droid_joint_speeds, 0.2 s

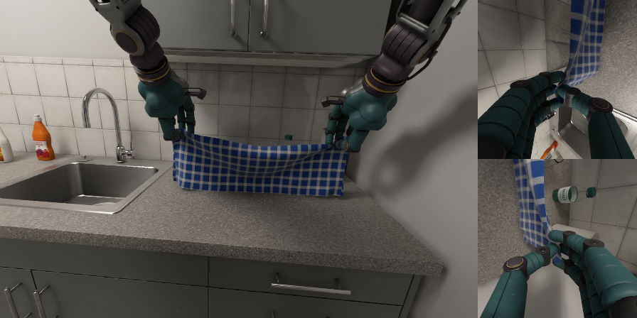R joints 38 43 9 74 14 18 -55, 923 -642 1134, 69 1 -72, 72 1 69, 0, tips 0 -13 230, 37 -5 230, 0 13 237, -37 -1 230. L joints -43 58 -31 92 -78 9 100, 923 -85 1139, 69 -1 -72, -72 0 -69, 0, tips 0 15 230, 37 5 230, 0 -12 237, -37 1 230. Torso joints 238. Camera 183 -341 1271, 95 6 -29, 7 -100 4

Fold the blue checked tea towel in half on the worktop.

[0.00, 0.00, 0.00, 0.00, 0.00, 0.00, 0.00, 1.00, 0.000, 0.000, 0.000, 0.000, 0.000, 0.000, 0.000, 0.000, 0.000, 0.000, 0.000, 0.000, 0.00, 0.00, 0.00, 0.00, 0.00, 0.00, 0.01, 1.00, 0.000, 0.000, 0.000, 0.000, 0.000, 0.000, 0.000, 0.000, 0.000, 0.000, 0.000, 0.000, 0.000]
